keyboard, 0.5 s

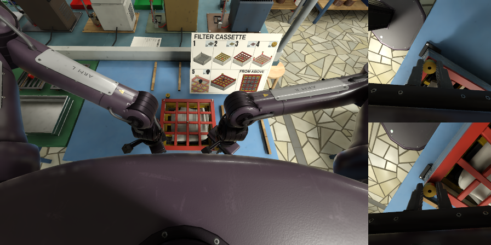R 141 583 152, 0 100 0, -65 0 76, 23. L -110 582 156, 0 100 0, -45 0 89, 23. Base. Camera 668, 0 91 42, 100 0 0

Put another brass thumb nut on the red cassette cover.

R> w1 e60 x23 L> r1 e59 x23
